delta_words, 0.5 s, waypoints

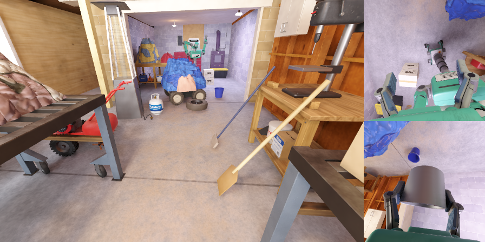R 408 48 5185, 54 77 -35, 55 0 84, 80. L 754 -127 5381, 0 100 0, -96 0 -29, 116. Base. Camera 1344, -1 43 90, 100 2 0

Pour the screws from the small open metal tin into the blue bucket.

R left 1 tipaway 0 close 10 L left 1 tipaway 0 B624580487
